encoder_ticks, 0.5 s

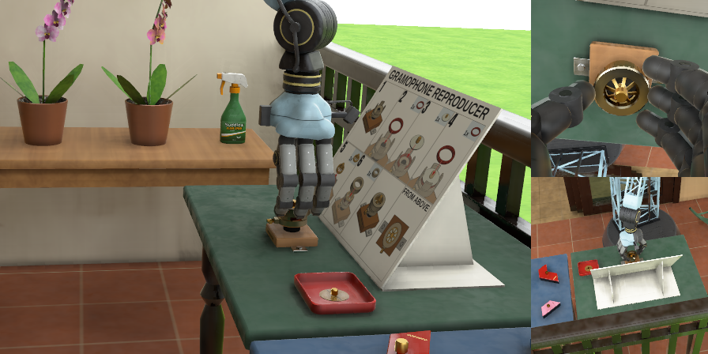R joints 20 43 -15 107 19 33 52, 605 -328 72, 0 1 -100, -16 -99 -1, 51, tips 0 -36 176, 30 30 177, 0 38 178, -30 30 177. Torso joints 480. Camera -1 -1462 453, 42 87 -26, 90 -42 5
2273,2536,1881,3270,2267,2419,2642,51,0,-36,176,30,30,177,0,38,178,-30,30,177,480

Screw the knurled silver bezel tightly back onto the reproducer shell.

2154,2571,1722,3268,2454,2463,3172,36,0,-28,174,30,30,177,0,26,176,-30,29,177,480
